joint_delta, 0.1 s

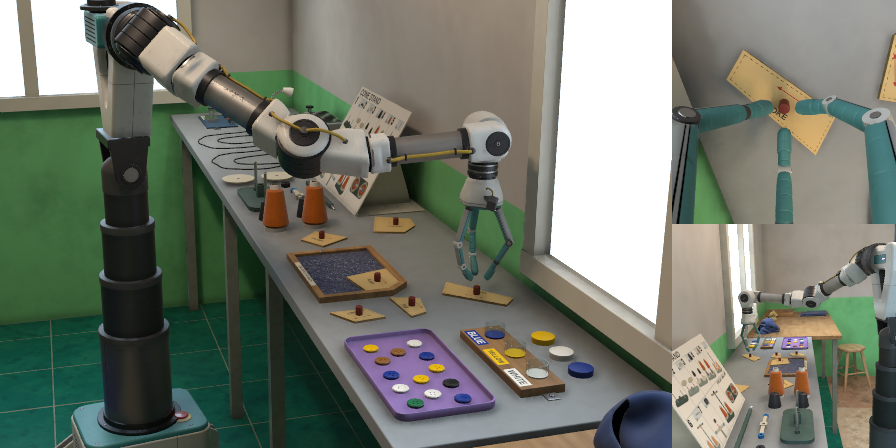R joints 45 45 -17 50 -137 95 30, 595 -540 51, 0 0 -100, -68 73 0, 26, tips 0 -19 199, 17 10 199, -17 10 199. Torso joints 423. Base. Camera -459 -2201 758, 39 87 -30, 91 -41 0

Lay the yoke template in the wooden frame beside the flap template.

R494499501502501495501499i501501500m500500500 B500500500
